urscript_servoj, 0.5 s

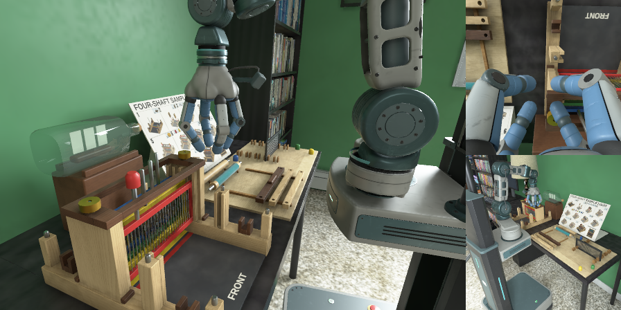R joints -72 73 4 108 0 68 -37, 442 154 221, -1 0 -100, 80 60 0, 35, tips 0 -27 158, 27 0 157, 0 27 158, -27 0 157. Torso joints 508. Base. Camera 268 679 388, 23 -92 -33, -97 -25 2
servoj([-1.2578, 1.2691, 0.0698, 1.8928, -0.0008, 1.1849, -0.6535])
rq_move(199)
set_thumb([0.000, -0.027, 0.158])
set_index([0.027, 0.000, 0.157])
set_middle([0.000, 0.027, 0.158])
set_ring([-0.027, 0.000, 0.157])
set_torso([0.508])
set_base([0.000, 0.000, 0.0000])

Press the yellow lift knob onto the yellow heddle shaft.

servoj([-1.1542, 1.4457, -0.0304, 2.0841, 0.0228, 1.0953, -0.9525])
set_thumb([0.000, -0.027, 0.157])
set_middle([0.000, 0.028, 0.157])
set_base([0.000, 0.000, 0.0003])
